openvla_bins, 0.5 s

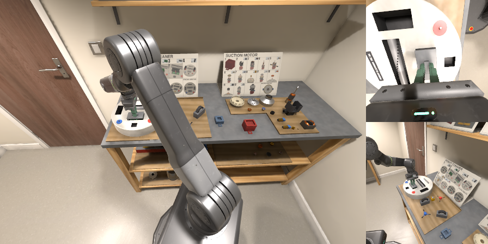R -275 -49 842, 0 68 73, 5 73 -68, 11. Base. Camera 683, 0 -68 -73

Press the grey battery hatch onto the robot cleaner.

128 132 131 115 124 132 0 128 128 128
